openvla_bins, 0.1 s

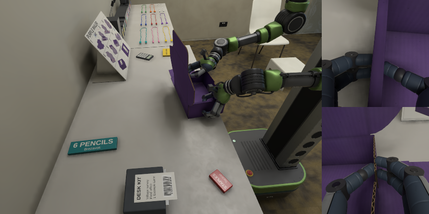R 136 -167 916, -88 46 13, -23 -66 72, 0, tips 0 -7 144, 12 7 146, -12 7 146. L 185 26 769, -55 71 44, -20 -62 76, 8, tips 0 15 129, 12 -10 129, -12 -10 130. Base. Camera 571, -3 -73 -68

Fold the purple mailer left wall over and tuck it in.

128 128 128 128 128 128 0 128 128 128 128 128 128 128 128 128 128 128 128 128 128 128 14 128 128 128 128 128 128 128 128 128 128 128 128
